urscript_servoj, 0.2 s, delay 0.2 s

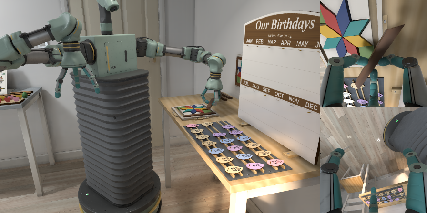R joints 99 80 -70 139 -118 137 101, 275 -354 258, 0 0 -100, 0 100 0, 142, tips 0 -82 147, 71 41 147, -71 41 147. L joints 74 53 -80 94 -131 109 84, 494 321 62, -7 -3 -100, 20 98 -5, 26, tips 0 20 132, 19 -11 133, -18 -9 132. Torso joints 312. Base. Camera 1110 -810 468, -63 71 -31, 75 66 -4
servoj([1.7343, 1.4042, -1.2237, 2.4228, -2.0615, 2.3919, 1.7541]) # right
rq_move(0) # right
set_thumb([0.000, -0.082, 0.147]) # right
set_index([0.071, 0.041, 0.147]) # right
set_middle([-0.071, 0.041, 0.147]) # right
servoj([1.2913, 0.9165, -1.3909, 1.6433, -2.2859, 1.9087, 1.4670]) # left
rq_move(209) # left
set_thumb([0.000, 0.020, 0.132]) # left
set_index([0.019, -0.011, 0.133]) # left
set_middle([-0.018, -0.009, 0.132]) # left
set_torso([0.312])
set_base([0.000, 0.000, 0.0000])

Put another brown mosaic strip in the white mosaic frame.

servoj([1.7338, 1.4033, -1.2245, 2.4217, -2.0628, 2.3921, 1.7535]) # right
servoj([1.1584, 1.0696, -1.2550, 1.7045, -2.2507, 1.8830, 1.8936]) # left
rq_move(216) # left
set_thumb([0.000, 0.019, 0.131]) # left
set_index([0.016, -0.009, 0.131]) # left
set_middle([-0.015, -0.009, 0.132]) # left
